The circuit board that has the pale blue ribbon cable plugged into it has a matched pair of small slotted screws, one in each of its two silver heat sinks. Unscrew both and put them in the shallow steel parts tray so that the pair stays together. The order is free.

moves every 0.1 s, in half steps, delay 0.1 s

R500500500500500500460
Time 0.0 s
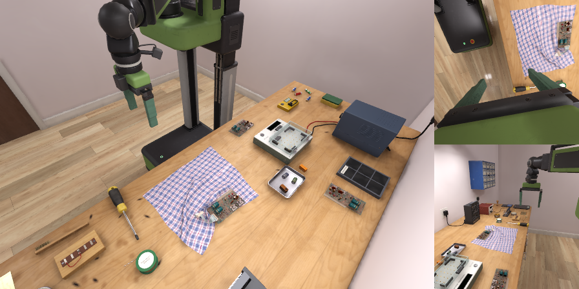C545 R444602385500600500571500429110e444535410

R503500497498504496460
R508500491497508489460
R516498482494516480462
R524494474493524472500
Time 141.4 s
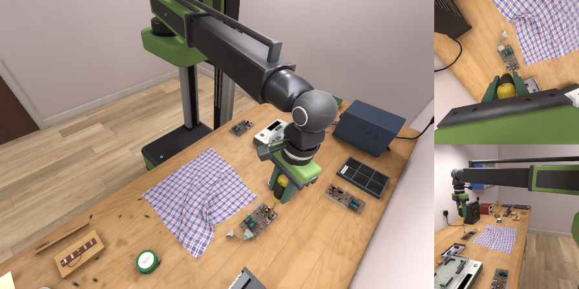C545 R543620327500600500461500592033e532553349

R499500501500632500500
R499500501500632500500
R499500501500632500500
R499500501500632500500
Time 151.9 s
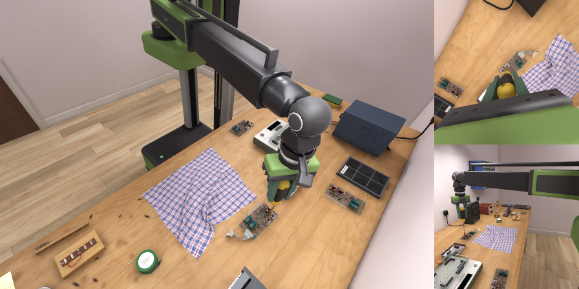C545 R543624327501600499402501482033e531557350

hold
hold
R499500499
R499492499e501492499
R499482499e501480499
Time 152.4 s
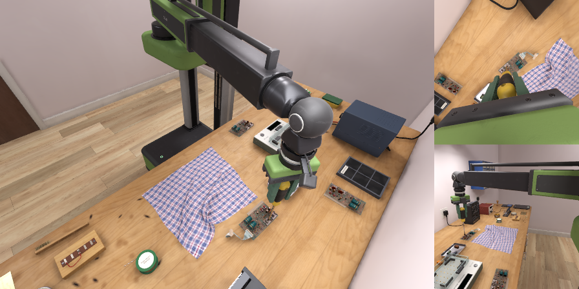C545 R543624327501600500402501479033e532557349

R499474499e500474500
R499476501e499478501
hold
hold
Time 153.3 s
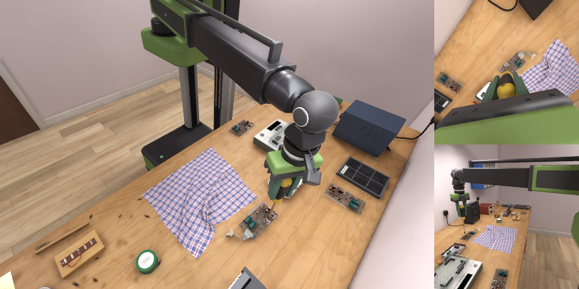C545 R543620327500600500402500479033e532553349

R497500500500618500500
R496500502500628500500
R496500502500632500500
R497500503500632500500
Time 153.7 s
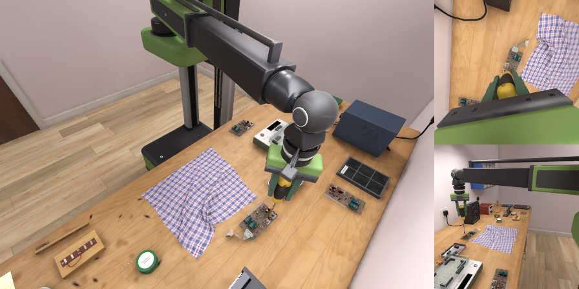C545 R543620327500600500407500537033e532553349

R499500501500632500500
R500500503500632500500
R500500503500632500500
R501500501501632501500
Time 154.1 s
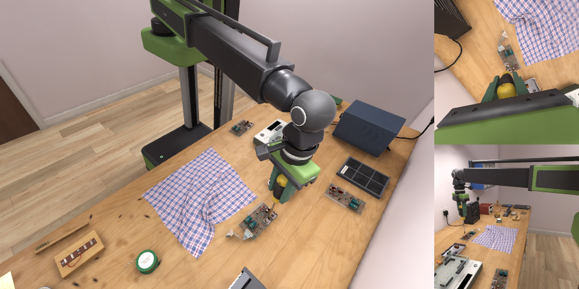C545 R543620327500600500461500592033e531553350

R501500501501632501500
R500500503500634500500
R500500503500634500500
R501500501500634500500
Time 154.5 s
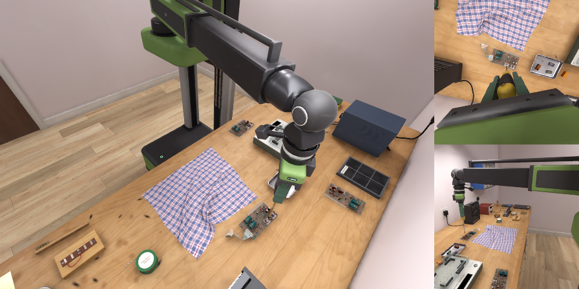C545 R543620328500600500538500592033e532553350

R503500500500632500500
R503500500500626500500
R501500501500588500500
R500500500500546500500
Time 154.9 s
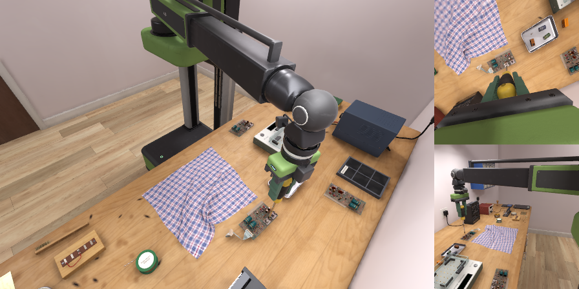C545 R543620328500600500595500530033e532553350

R500500500
hold
hold
hold
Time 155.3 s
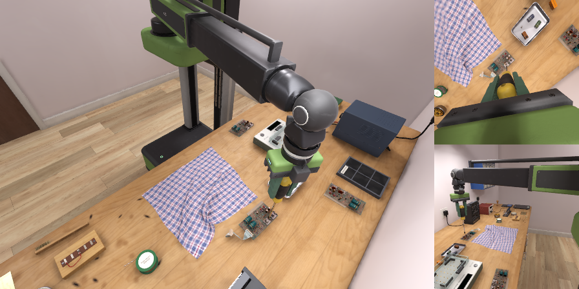C545 R544620328500600500598500519033e532553350

R500508500e497510500
R500520500e497520500
R500526500500502500500e497528500
R500522500e497522500
hold
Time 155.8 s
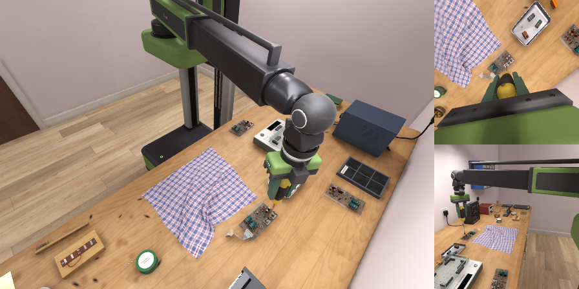C545 R544623328500600500598500518033e532557350

hold
hold
R499502499501456501500
R497502500500412500500
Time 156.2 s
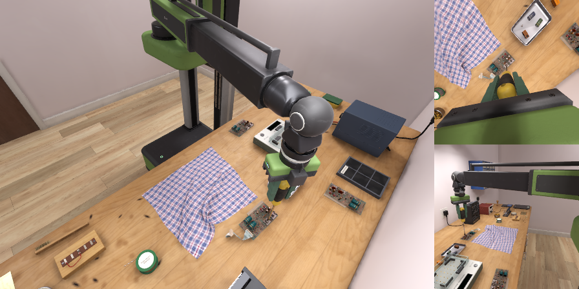C545 R544624328500600500598500518033e532557350

R496502499500378500500
R499502499501368501500
R498502496501366501500
R498502496501366501500
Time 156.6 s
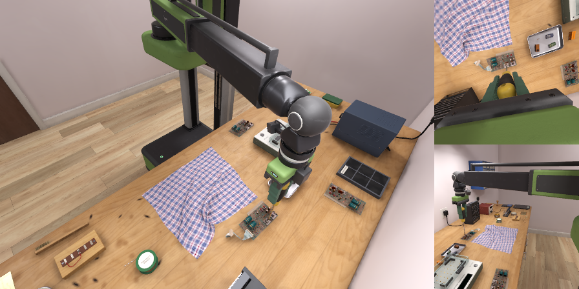C545 R543624328501600500571500570033e531557350

R497502497500366500500
R499502499500366500500
R500502497500366500500
R500502497500366500500
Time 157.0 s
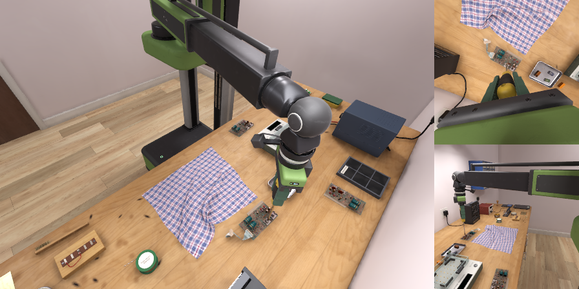C545 R543624328501600500500500600033e531557350

R500502497500364500500
R500502497500364500500
R504502496501366501500
R504502496501366501500
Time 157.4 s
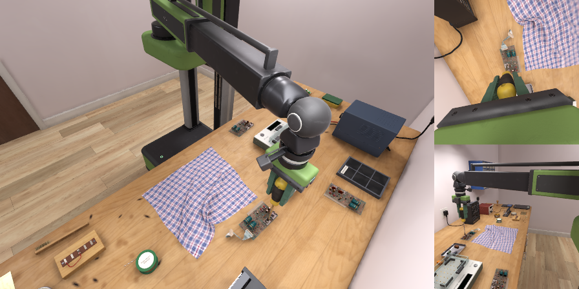C545 R543624328501600500429501570033e531557350

R501502499500366500500
R503502500500372500500
R503502500500410500500
R504502498501452501500
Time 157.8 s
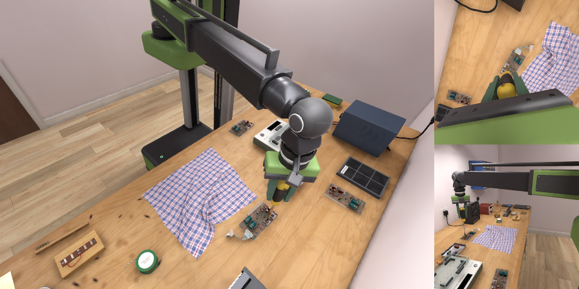C545 R543624327500600500400500499033e531557349

hold
hold
hold
hold
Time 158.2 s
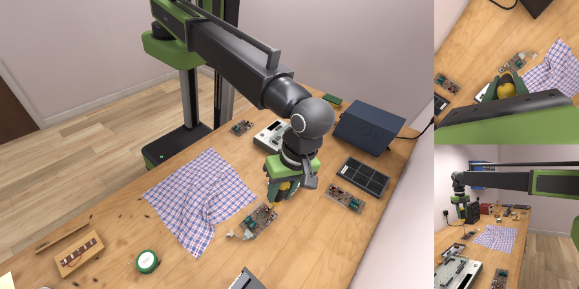C545 R543624327500600500402500479033e532557349

R500494500e496492502
R500482500e496480502
R500474500e497472500
R500476500e499478501
hold
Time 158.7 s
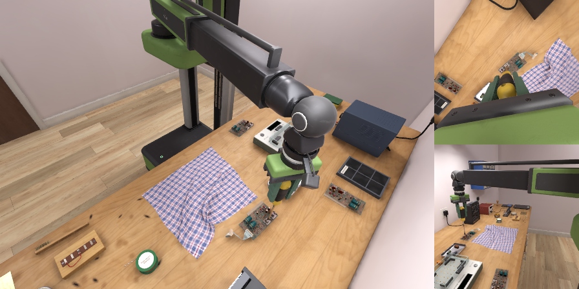C545 R543622327500600501402500479033e532555349

hold
hold
hold
R499498501
R499498501500506500500
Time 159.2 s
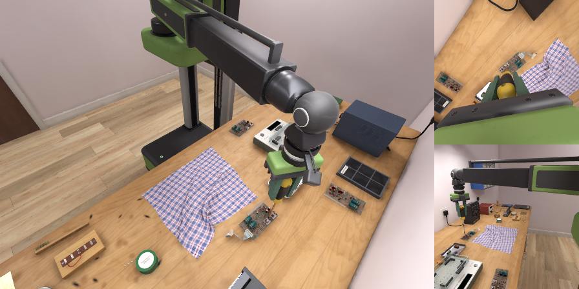C545 R543620327500600500402500479033e532553349

R499498501500544500500
R497500500500586500500
R497500500500616500500
R497500500500626500500
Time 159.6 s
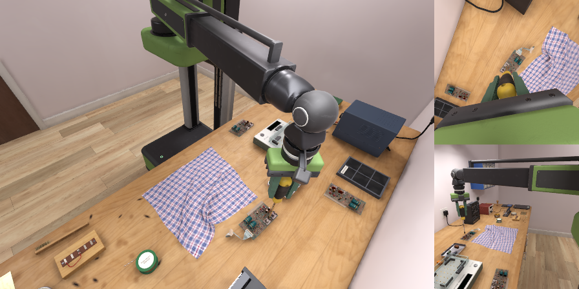C545 R543620327500600500400500509033e532553349

R499500501500630500500
R497500503500630500500
R497500503500632500500
R500500500501632501500
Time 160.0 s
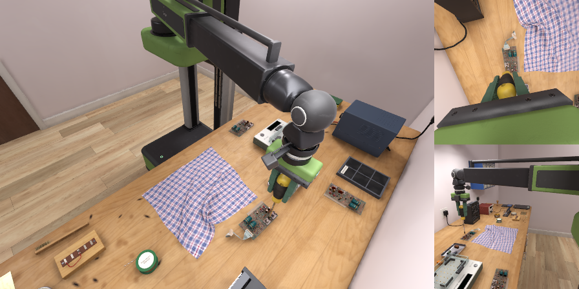C545 R543620328500600500443500582033e531553350

R500500500501632501500
R500500500501630501500
R497500503500630500500
R500500503500632500500
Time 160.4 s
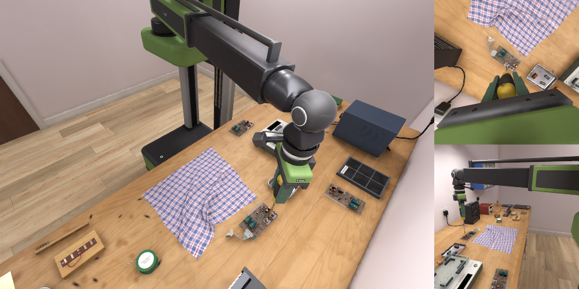C545 R543620328500600501508499600033e531553350

R500500503500632500500
R501500501500632500500
R501500501500632500500
R501500501500624500500
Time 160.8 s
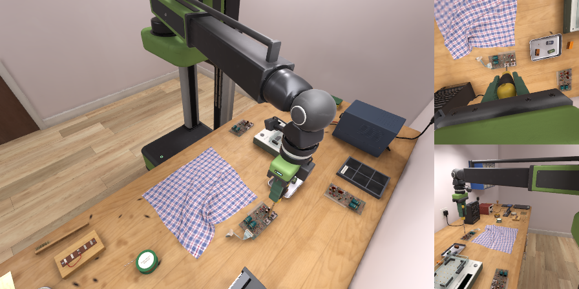C545 R543620328500600500576500565033e531553350

R501500501500588500500
hold
hold
R500500500500504500500
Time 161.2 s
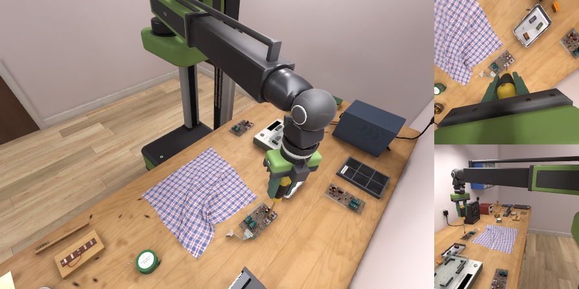C545 R543620328500600500597500522033e532553350

hold
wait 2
R501500499
hold
hold
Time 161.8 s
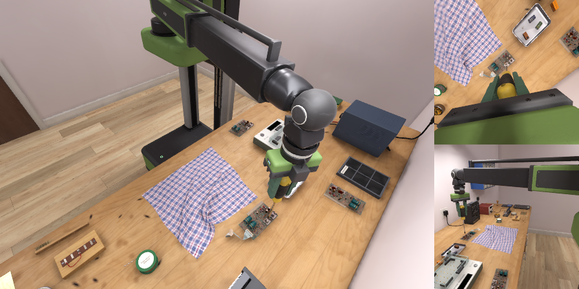C545 R543620328500600500598500521033e532553350

hold
R500502500
R500508500e500510500
R500520500e500520500
R500526500e500526500
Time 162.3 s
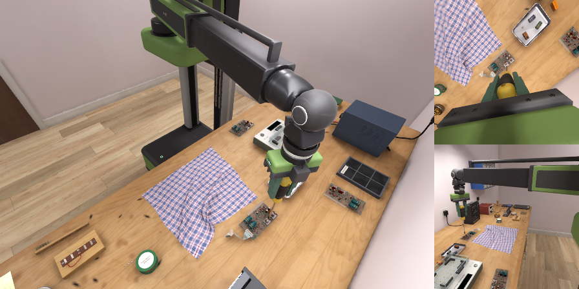C545 R543621328500600500598500521033e532553350

R500522500e500522500
hold
hold
hold
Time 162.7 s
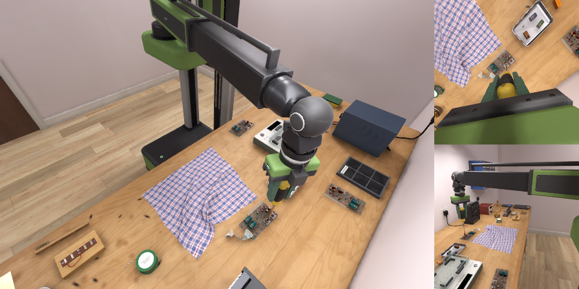C545 R543624328500600500598500521033e532557350

R499502499501456501500
R499502499501412501500
R499502499501380501500
R499502499501372501500
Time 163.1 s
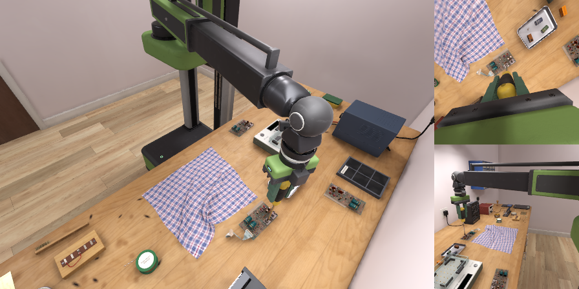C545 R543624328500600500591500541033e532557350

R499502499501368501500
R499502499501368501500
R499502499501366501500
R497502497503368500500
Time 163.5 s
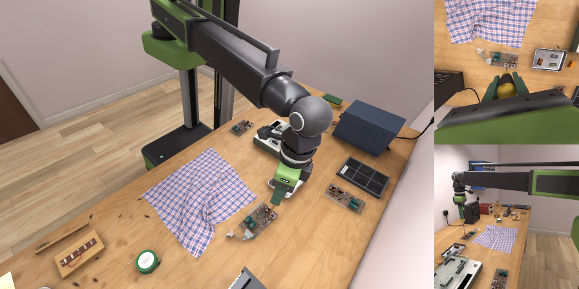C545 R543624328500600499528501596033e532557350

R498502496503366500500
R500502497501368501500
R499502499500366500500
R499502499500368500500
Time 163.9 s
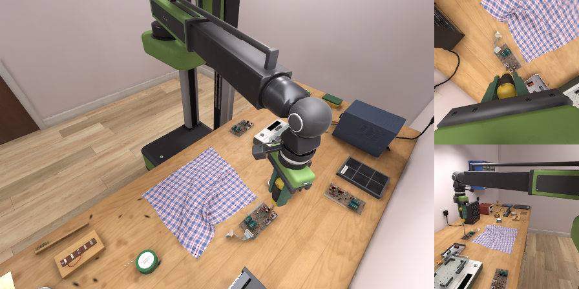C545 R543624328500600500460500592033e531557350

R500502497501368501500
R500502497501368501500
R501502496501366501500
R503502497501374501500
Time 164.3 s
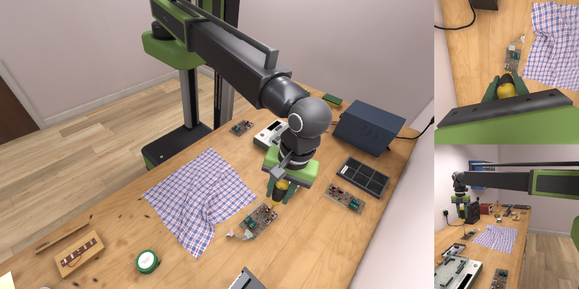C545 R543624327500600500407501537033e531557350

R499502499500410500500
R499502499500452500500
R497502500
hold
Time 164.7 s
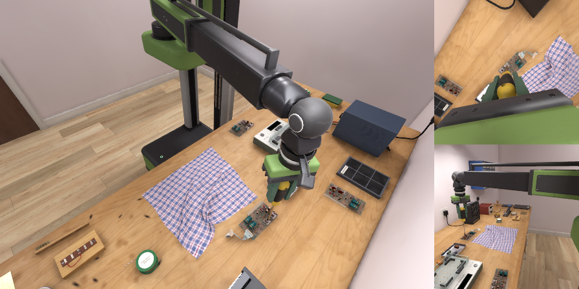C545 R543624327501600500402501480033e531557349

hold
hold
R500494500e506492500
R500482500e506480500
R500474500e506474500
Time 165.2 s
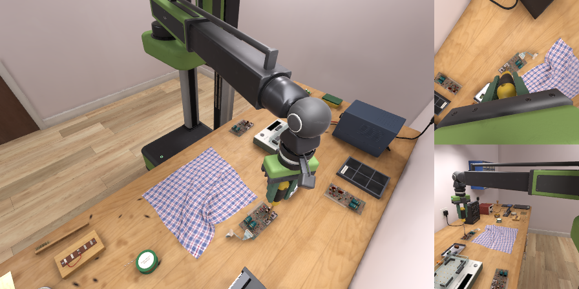C545 R543624327501600500402501478033e531556349

R500476500e504478498
hold
hold
hold
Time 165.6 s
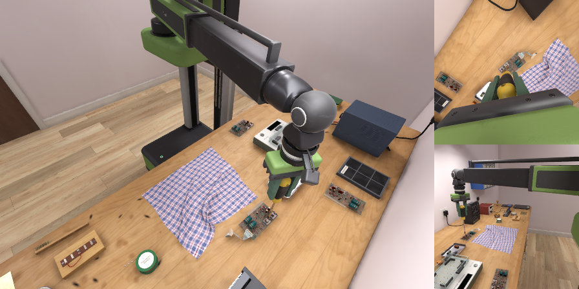C545 R543620327500600500402500478033e531553349

hold
R499498499
R499490499e501490501
R500480500e501480501
R500476500e503478503
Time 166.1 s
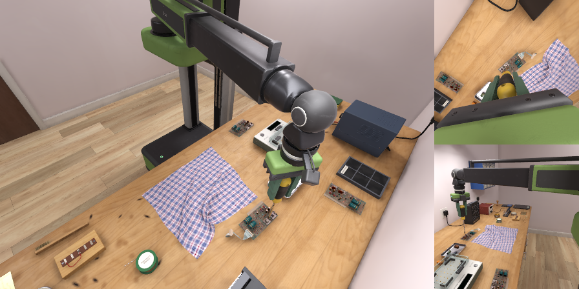C545 R543620327500600500402500478033e531553349

hold
hold
hold
R499500501500502500500
R493500502500510497500
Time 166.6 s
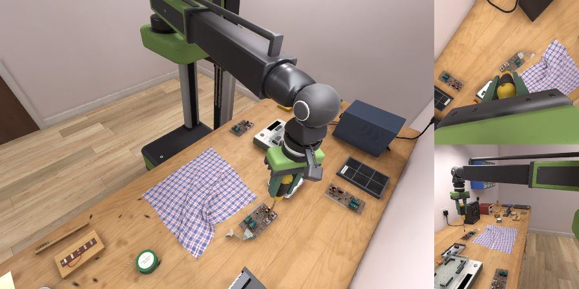C545 R543617327500600500402500478033e531550349

R485498502500522494500
R473498500502536489500
R465498497505550486500
R456496497508566483500
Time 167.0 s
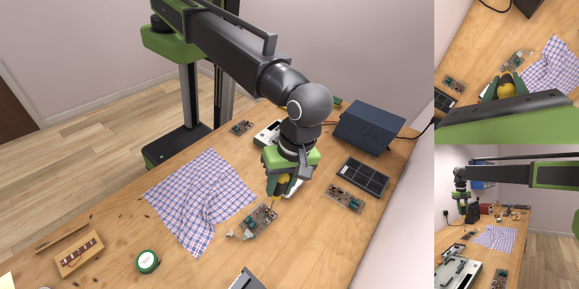C545 R541617327503600500401503489033e528550350

R446494499509578478500
R441492499512586476500
R441488499515590475500
R441486499517590475500
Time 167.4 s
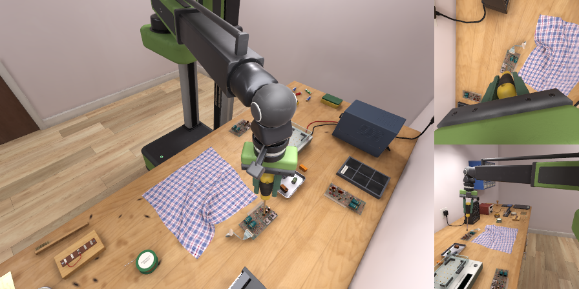C545 R532616327516599501407515532033e512550350

R443484496520588475500
R442482498523588475500
R442480498524588474500
R441478499526586472500
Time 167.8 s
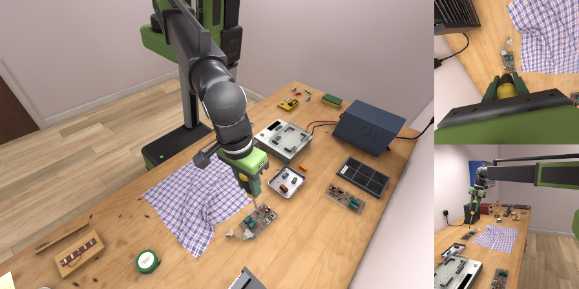C545 R521613327533594499445520581033e490550352

R442476501529586472500
R441474502530586471500
R442472498533584470500
R439470498536582468500
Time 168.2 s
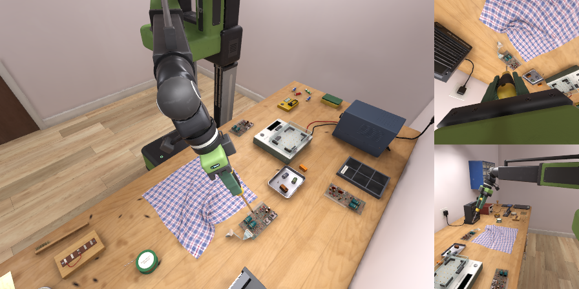C545 R512610327545589495489511599033e477550355

R439468498537582466500
R439466498540580466500
R441462502540580466500
R439460501542578463500
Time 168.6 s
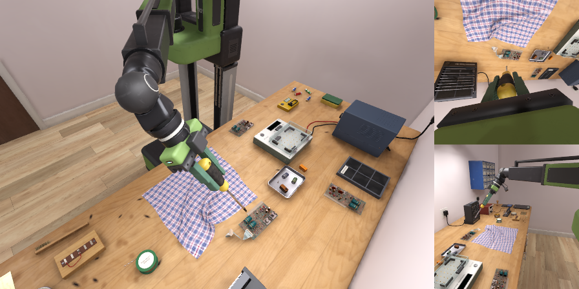C545 R502604326558581487538487592033e461550360

R435460502542576460500
R434458501544574459500
R434458501545572457500
R435454502546570456500
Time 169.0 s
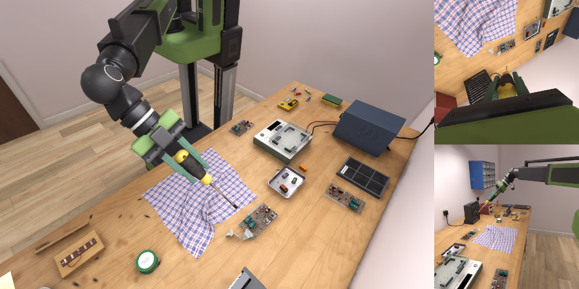C545 R491598327567571478567455559033e446550367

R431454504546568453500
R431452504548566452500
R429452505548564449500
R428450507549562447500
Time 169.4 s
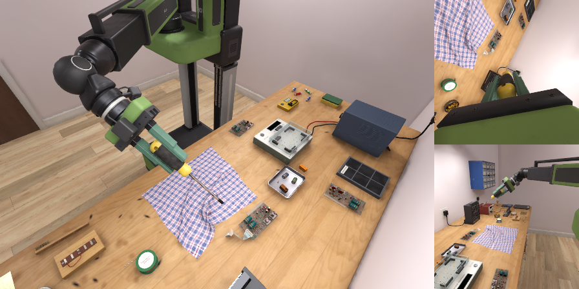C545 R479590327573560467566426513033e432550374

R427448508548560446500
R425448510547558443500
R424448511547556440500
R423446513549554439500
